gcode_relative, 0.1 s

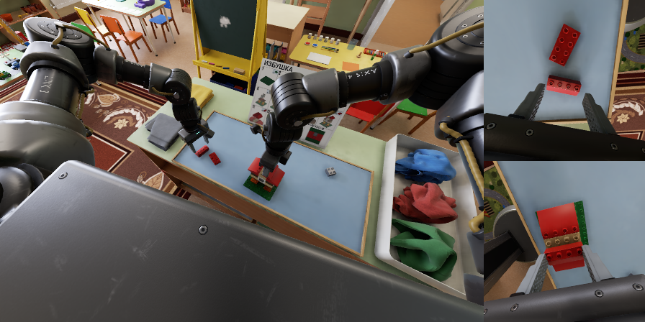R 408 14 161, 1 0 -100, 97 -23 1, 56. L 461 336 73, 0 0 -100, -91 42 0, 62. Base. Camera 127 21 665, 47 16 -87, 33 -95 0

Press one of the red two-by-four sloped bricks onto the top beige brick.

T1 G91 G1 X0.3 Y-0.8 Z-3.2 A0.6 B0.1 C0.1 S46.6
